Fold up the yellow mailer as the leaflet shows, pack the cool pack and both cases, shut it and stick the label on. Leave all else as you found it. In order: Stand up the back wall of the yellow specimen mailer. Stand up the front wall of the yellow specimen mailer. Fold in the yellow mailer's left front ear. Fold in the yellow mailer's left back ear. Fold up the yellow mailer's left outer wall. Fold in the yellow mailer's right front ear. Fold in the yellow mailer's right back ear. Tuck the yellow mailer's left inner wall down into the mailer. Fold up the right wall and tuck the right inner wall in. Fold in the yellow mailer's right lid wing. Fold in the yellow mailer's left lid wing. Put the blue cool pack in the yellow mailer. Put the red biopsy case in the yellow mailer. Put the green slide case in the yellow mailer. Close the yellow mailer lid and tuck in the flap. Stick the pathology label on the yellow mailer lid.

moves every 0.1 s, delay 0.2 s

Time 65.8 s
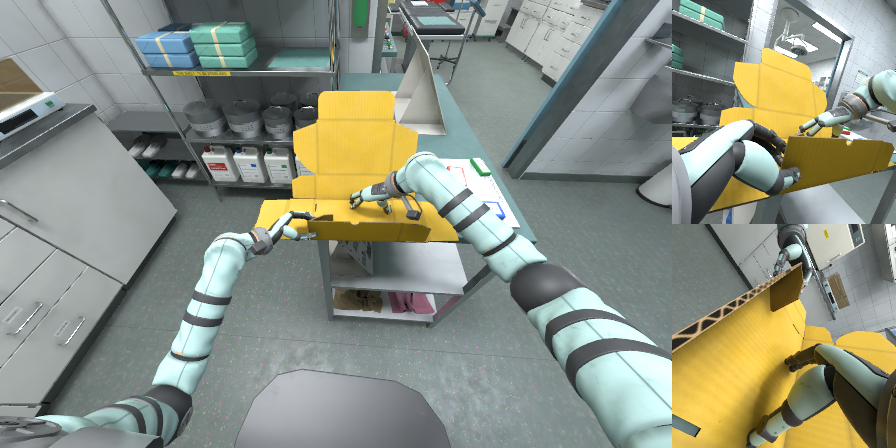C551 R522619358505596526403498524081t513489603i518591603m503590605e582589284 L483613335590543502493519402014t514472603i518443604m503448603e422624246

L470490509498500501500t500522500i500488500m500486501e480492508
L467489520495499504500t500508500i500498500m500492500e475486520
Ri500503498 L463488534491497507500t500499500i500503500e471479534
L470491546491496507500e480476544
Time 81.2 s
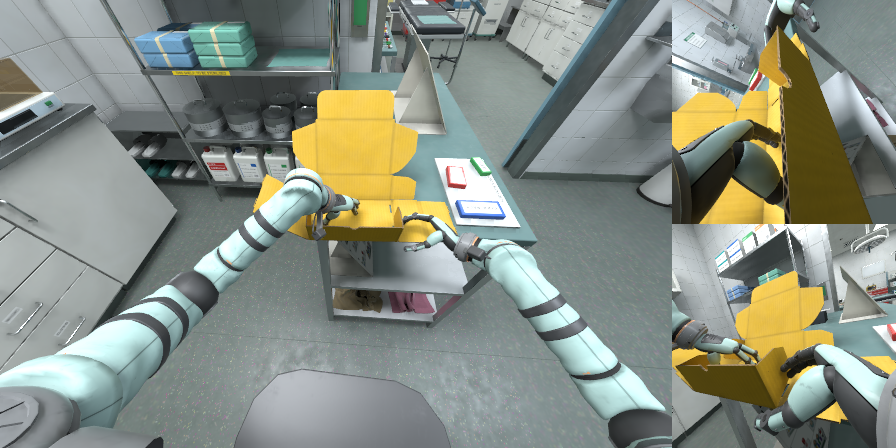C551 R539612330410544508500483599061t513503605i517576605m503577605e606608237 L500619349489596525411502454081t512512603i518411604m504410605e428603290

R487499499 Lm500502500
R495499500
Ri500499500
R499499500 Lt509492502i500502501
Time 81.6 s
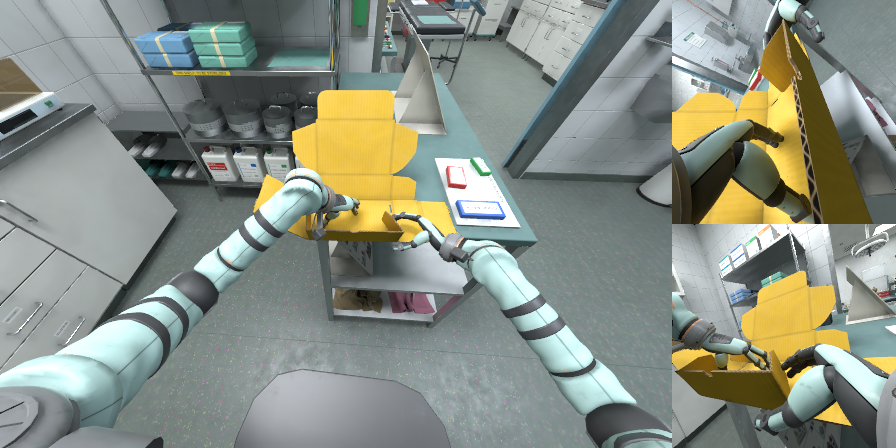C551 R533612331410542509501482598062t513503605i518578605m503577605e601611238 L500619349489596525411502454081t513512603i518411604m504410605e429603290

Lt509493502
Ri499499500 Lt509494501m500503501
Ri499498500 Lt509495500
Rt500503500i500494500m500495500
R499499502t500509500i500489500m500490500 Lt509496500
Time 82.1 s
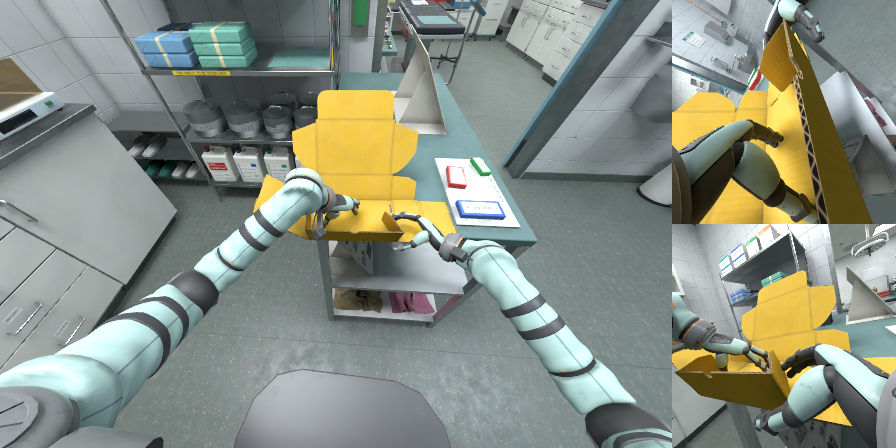C551 R533612331410542508501482598062t513503605i518578605m503577605e601611238 L500619349489596524411502454081t512511603i517411604m504410605e429603290

R499499503t500511500i500499500m500488500 Lt509496500
R499499503t500510500m500488500 Lt508496501
R500499503t500510500m500488500 L499508499t509496501m500504501
R500499503t500510500m500502500 Lt505495501
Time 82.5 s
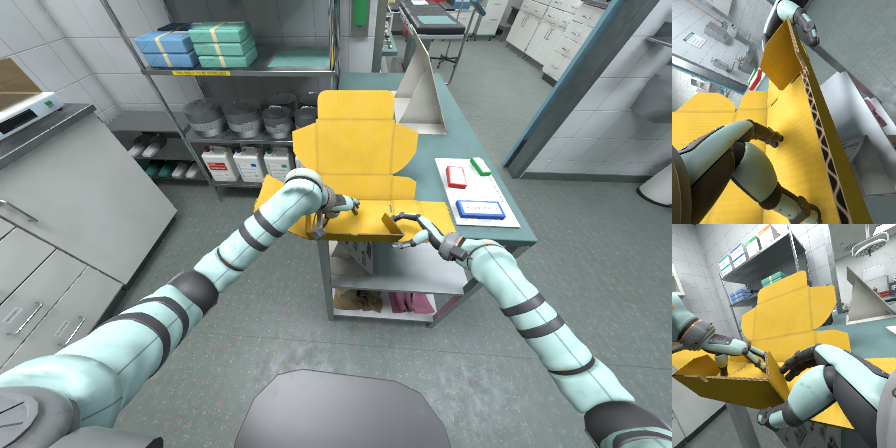C551 R533612331410542508501482598047t513509605i518571605m503568605e601611239 L500619349489596524411502454081t513511602i517410604m504410605e429603290

R499498503t500502499i500496500m500499499 Lt506495501
R499498504t500505498i500493500m500499499 Lt502495501i501503501
Rt500507498i500490500m500493499 Lt504495501
R499499500t500510498i500492500 Lt503495501
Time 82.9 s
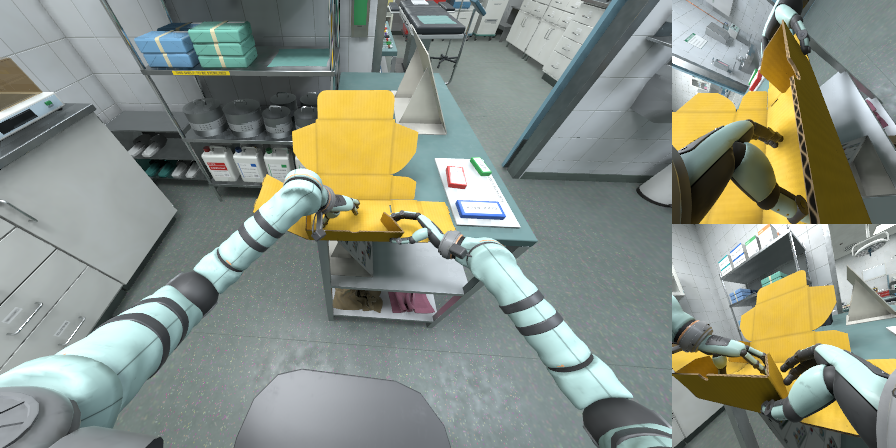C551 R533612333410542508501482598040t513517605i518574605m503564605e601611240 L500619349490596525411503454081t512511602i517411604m503410605e428603289

Rt500511498i500494500m500495499 Lt501495501
R500500498t500511498i500494499m500495499 Lt505495502i502504502m501504502
R500500497t500512498i500494499m501495499
R500499497t500511498i500494499m501494499 Lt504495502
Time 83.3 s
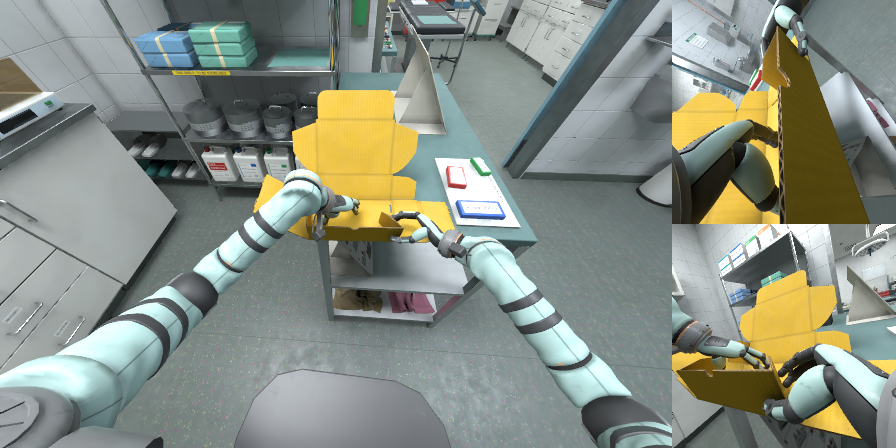C551 R533612333410542508501482598029t513520604i518564605m503558605e601611240 L500619349490596525411503454081t511511601i517410604m503410605e428604289

R500499498t500511497i500494499m500494499 Lt505496501m501505501
R500500498t500512497i500494499m500494499 Lt504495501
R500500498t500513496i500494499m500494499 Lt503495501
Rt500512496i500494499m500494499 Lt501495501
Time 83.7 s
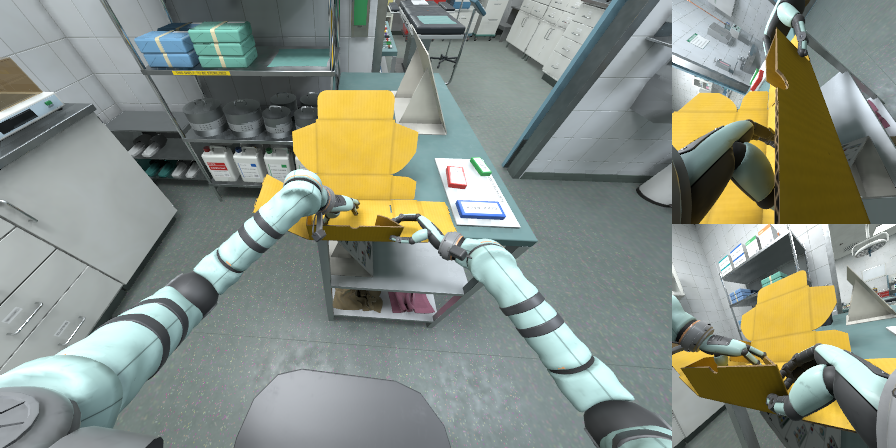C551 R533612332410542508501482598017t513526603i517558604m504553604e601611239 L500619349490596525411503454081t512511602i518412604m503410606e428604289

Rt500513496i500494499m500493499 Lt505495501
Rt501513496i500494499
Rt501514495i500494498m500495498
Rt501511497i500495499m500495499 Lt501495501i501502501
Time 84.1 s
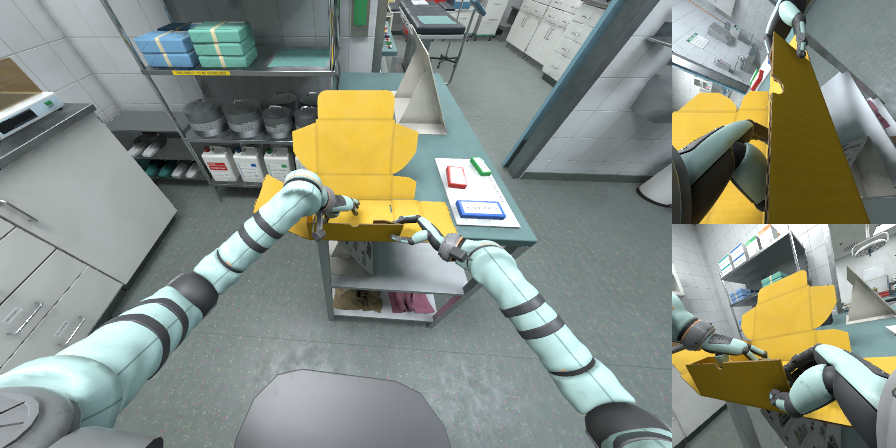C551 R533613331410542508501482598006t513532602i518552603m503548604e601611239 L500619349490596525412503454081t512511601i518411604m503410605e428604289

Rt500505499i500499500m500497500 Lt505496501
Rt499502500i500501501m500498500 Lt504496501
Rt499498501i500503501m500499500
Rt499497501i500504501 Lt503496501
Ri500504501 Lt501496501m501506501
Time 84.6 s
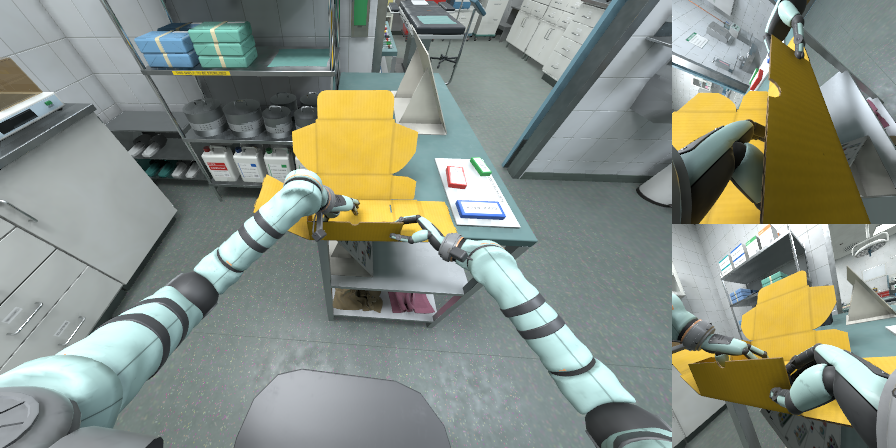C551 R533612331410542508501482598002t513533603i518551604m503547605e601611239 L500619349490596525412503454081t512510601i518411604m503410605e429604289

Rt499501500i500501501m500497500 Lt505496501
Rm500498499 Lt505496501
Rt500502499i500500501 Lt503496501
Ri500501500 Lt505496501
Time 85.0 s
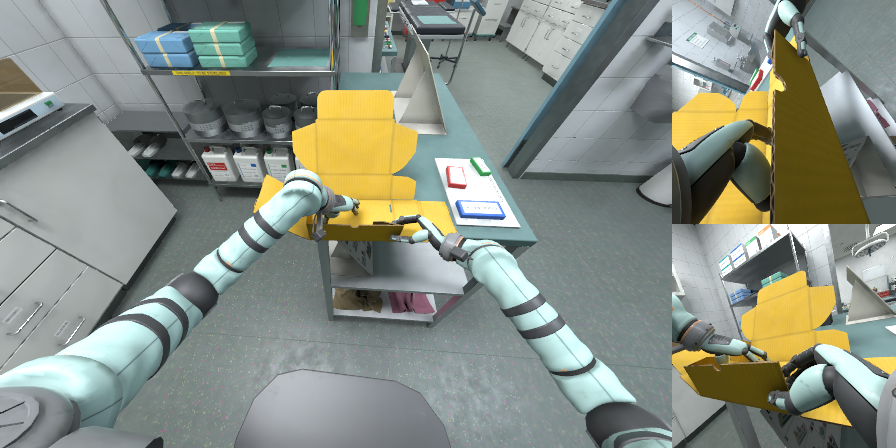C551 R533612331410542508501482598009t513529604i518555605m503547605e601611239 L500619349490596525412503453081t512511601i518411604m503410605e428604289

Rt500501500m501499500 Lt504496501
Lt503496501
Lt501496501m501506501
Rm500499500 Lt505496501i501503501
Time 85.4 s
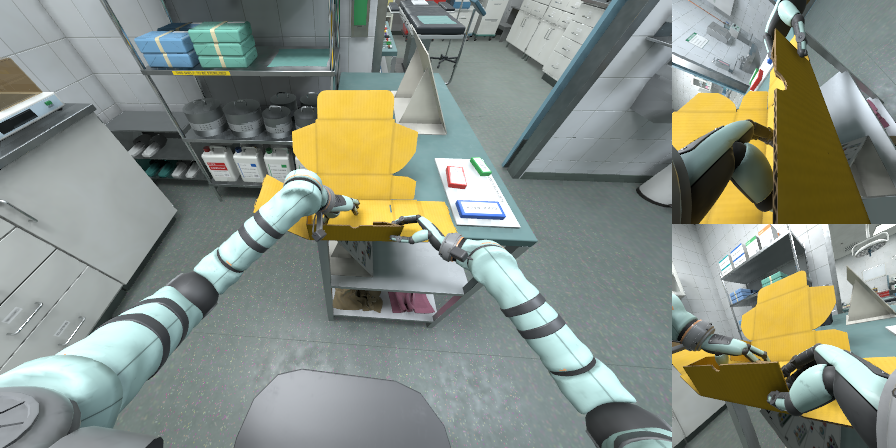C551 R533612331410542508501482598009t513529604i518555605m503547605e601611239 L500619349490596525411503454081t512510601i518411604m503410605e428604289

Lt505496501
Lt504496501i501504501
Lt501496501m501506501
Lt505496501
hold
Ri500501500 Lt505496501
Lt501496501
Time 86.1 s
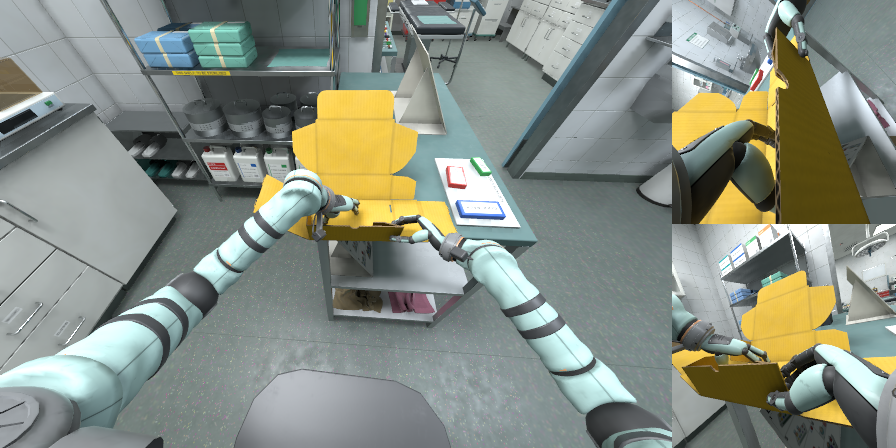C551 R533612331410542508501482598010t513528605i518555605m504546605e601611239 L500619349490596525411503454081t512510601i518410604m503411605e428604289

Lt505496501
Li501505502
Lt504496501
Lt503496501
Lt501496501i501505502m502505501
Lt505496501
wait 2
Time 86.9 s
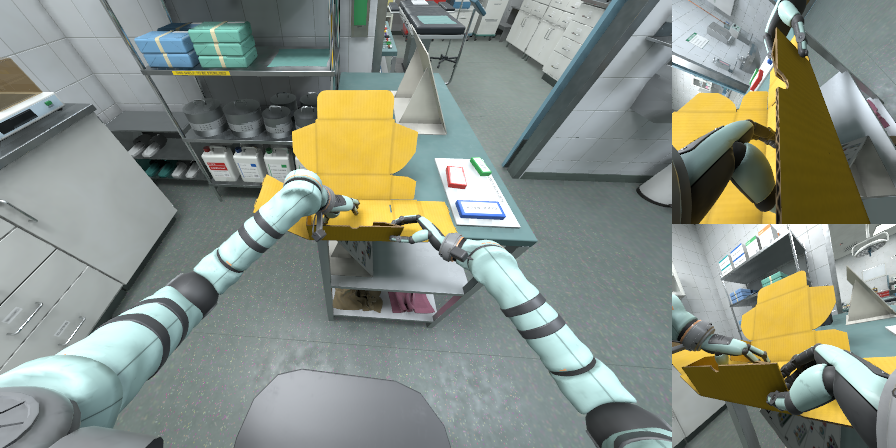C551 R533612331410542508501482598011t513528605i518556605m504546605e601611239 L500619349490596525412503453081t512511601i518411604m504411605e428604289

Lt501496501
Lt505496501
Lt504496501
hold
Rt500501500 Lt503496501
R501499502m500499500 Lt501495501
R503499503t500499500i500501500m500501500 Lt505496501
R504499503t500499500i500502500m500502500
R504499503t500499499i500503500m500503500 Lt504496501
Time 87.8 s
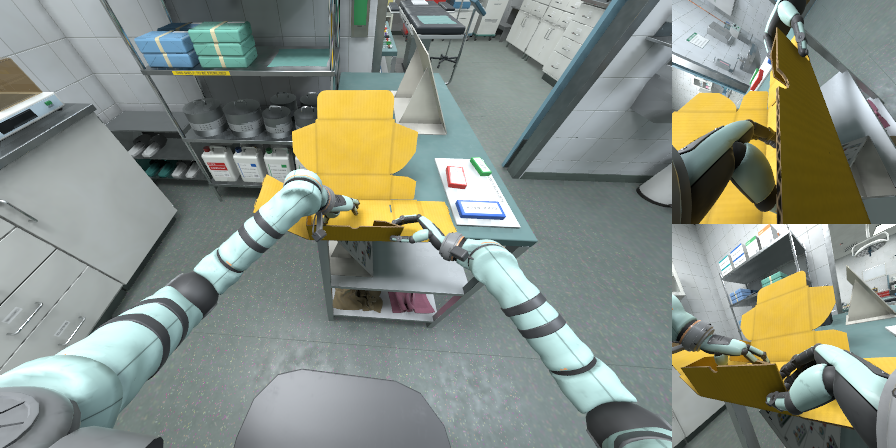C551 R533612331410542508500482598012t513526605i518556605m504547606e602611239 L500619349490596525412503453081t512510601i518411604m504411605e428604289

R504499503t500499499i500503500m500503500 Lt501496501m501504501
R508498503t499495499i500507500m500509499 Lt505496501
R517495503t499490499i500512500m500515499 Lt504496501m501504502
R525492503t499484498i500516500m500519499 Li500505501
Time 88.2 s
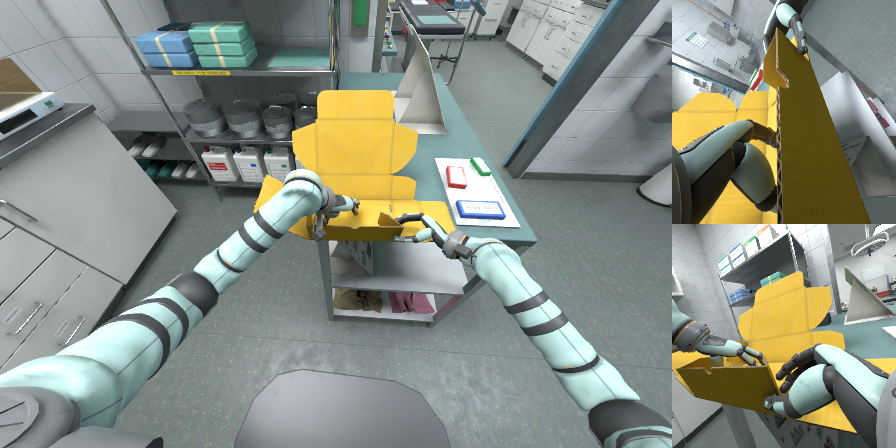C551 R535612333410542508500482598021t513522605i518559605m504550606e602610239 L500619349490596525412503453081t512510601i518411604m504411605e429604289

R530490505499500499500t500480498i500518500m500519500 Lt505496501
R533489511497501498500t500487500i500512500m500514500 Li500504501
R537489524493503495500t500495501i500505500 Lt504496501
R537490537490504493500t500500501i500499500m500503500 Li501501501
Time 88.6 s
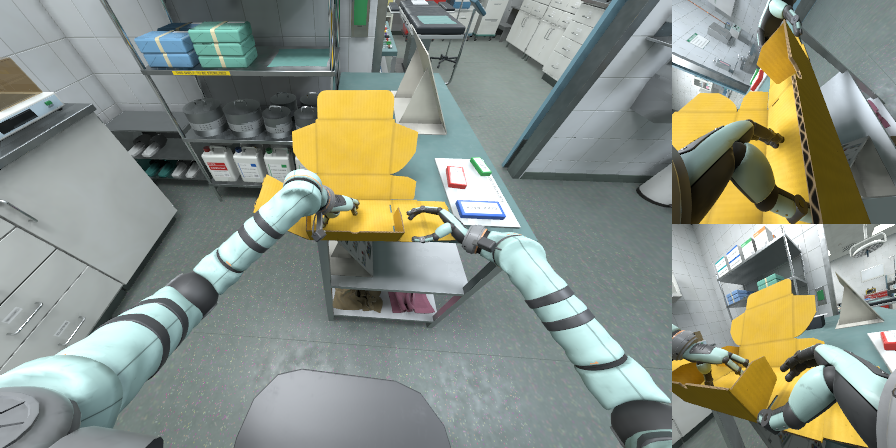C551 R547609335410543508500483599058t513504604i518578606m504572605e607606239 L500619349490596525411503454081t512510602i517413605m503411606e428604289

R527494548491506494500i500496500 Lt503496501m501503500
R516499556493507495500i500496500 Lt501496501i501500500
R507503559494508495500 Lt505497501
R503506559494508496500 Lt504497501
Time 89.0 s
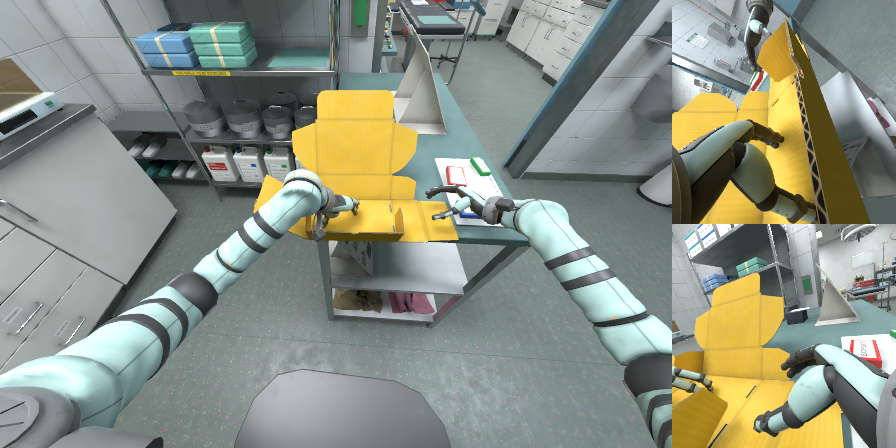C551 R561606352414551508506495600063t513502605i518578605m504577605e612596251 L500619349490596525412503454081t512510602i517412605m503411606e428604289

R502507560495508496500
R497507557496507496500 Lt505497501i502501500
R484508545497504496500 Lt504497501
R473509527498500497500 Lm501502500
